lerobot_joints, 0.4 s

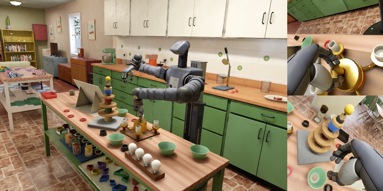R joints 102 65 -70 132 -96 88 -126, 429 -211 320, 0 0 -100, 98 21 0, 25, tips 15 27 125, 24 66 125, 6 67 125, -10 41 66, -22 39 59. L joints 89 44 -97 99 123 -68 -71, 452 111 129, 0 1 -100, 46 89 1, 28, tips 15 -24 124, 24 -68 125, 6 -68 125, -10 -43 56, -22 -41 51. Torso joints 628. Base. Camera 1037 1418 663, -41 -88 -26, -91 41 3
{"right_j1.pos": 101.5, "right_j2.pos": 65.3, "right_j3.pos": -69.7, "right_j4.pos": 131.6, "right_j5.pos": -96.0, "right_j6.pos": 88.3, "right_j7.pos": -125.5, "right_grip.pos": 26, "right_thumb_x.pos": 14.8, "right_thumb_y.pos": 27.2, "right_thumb_z.pos": 124.7, "right_index_x.pos": 23.6, "right_index_y.pos": 66.3, "right_index_z.pos": 125.3, "right_middle_x.pos": 5.9, "right_middle_y.pos": 67.2, "right_middle_z.pos": 125.4, "right_ring_x.pos": -10.0, "right_ring_y.pos": 40.6, "right_ring_z.pos": 65.6, "right_little_x.pos": -21.6, "right_little_y.pos": 38.7, "right_little_z.pos": 59.3, "left_j1.pos": 89.4, "left_j2.pos": 43.5, "left_j3.pos": -96.7, "left_j4.pos": 99.0, "left_j5.pos": 123.1, "left_j6.pos": -68.1, "left_j7.pos": -70.8, "left_grip.pos": 30, "left_thumb_x.pos": 15.2, "left_thumb_y.pos": -24.5, "left_thumb_z.pos": 124.3, "left_index_x.pos": 24.0, "left_index_y.pos": -68.0, "left_index_z.pos": 125.5, "left_middle_x.pos": 5.8, "left_middle_y.pos": -67.7, "left_middle_z.pos": 125.1, "left_ring_x.pos": -9.7, "left_ring_y.pos": -43.1, "left_ring_z.pos": 55.8, "left_little_x.pos": -21.8, "left_little_y.pos": -41.3, "left_little_z.pos": 51.0, "t1.pos": 627.7, "forward.pos": 0.0, "left.pos": 0.0, "turn_left.pos": 0.0}

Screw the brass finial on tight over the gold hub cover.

{"right_j1.pos": 101.6, "right_j2.pos": 65.1, "right_j3.pos": -69.6, "right_j4.pos": 131.5, "right_j5.pos": -96.0, "right_j6.pos": 88.3, "right_j7.pos": -125.6, "right_grip.pos": 25, "right_thumb_x.pos": 14.9, "right_thumb_y.pos": 27.5, "right_thumb_z.pos": 124.8, "right_index_x.pos": 23.5, "right_index_y.pos": 66.4, "right_index_z.pos": 125.3, "right_middle_x.pos": 5.9, "right_middle_y.pos": 67.2, "right_middle_z.pos": 125.4, "right_ring_x.pos": -10.0, "right_ring_y.pos": 40.5, "right_ring_z.pos": 65.3, "right_little_x.pos": -21.3, "right_little_y.pos": 38.7, "right_little_z.pos": 59.4, "left_j1.pos": 98.1, "left_j2.pos": 52.7, "left_j3.pos": -108.1, "left_j4.pos": 116.1, "left_j5.pos": 101.2, "left_j6.pos": -41.6, "left_j7.pos": -19.7, "left_grip.pos": 36, "left_thumb_x.pos": 15.2, "left_thumb_y.pos": -21.7, "left_thumb_z.pos": 124.4, "left_index_x.pos": 24.0, "left_index_y.pos": -71.6, "left_index_z.pos": 125.5, "left_middle_x.pos": 5.8, "left_middle_y.pos": -70.7, "left_middle_z.pos": 125.1, "left_ring_x.pos": -9.7, "left_ring_y.pos": -42.1, "left_ring_z.pos": 59.8, "left_little_x.pos": -21.8, "left_little_y.pos": -40.3, "left_little_z.pos": 54.0, "t1.pos": 627.7, "forward.pos": 0.0, "left.pos": 0.0, "turn_left.pos": 0.0}
